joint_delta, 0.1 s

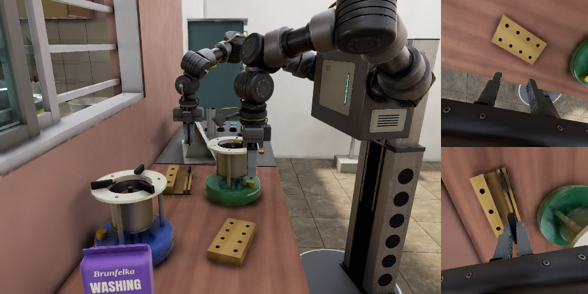R joints 106 7 -121 65 -70 26 70, 637 -146 189, 0 0 -100, -98 19 0, 9. L joints 121 38 -122 109 -71 19 -34, 503 300 236, 0 0 -100, -20 -98 0, 44. Torso joints 661. Base. Camera 696 1030 542, -15 -94 -31, -99 15 0

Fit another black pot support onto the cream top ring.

R550528538609476491590491 L501500500501500500501500 B500500500
